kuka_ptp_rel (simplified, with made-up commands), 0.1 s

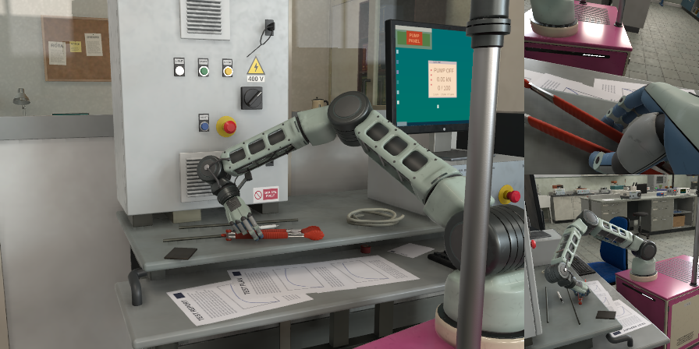R joints 7 58 48 76 160 -102 77, 829 116 728, -17 -47 -86, -92 40 -4, 25, tips 13 19 104, 20 58 105, 5 56 105, -8 34 52, -18 33 47. Camera -286 813 1099, 83 -53 -16, -54 -84 0

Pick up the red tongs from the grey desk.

PTP_REL {A1 -0.28, A2 -0.19, A3 -0.22, A4 -0.14, A5 -0.10, A6 -0.40, A7 0.37}
GRIP(8.1)
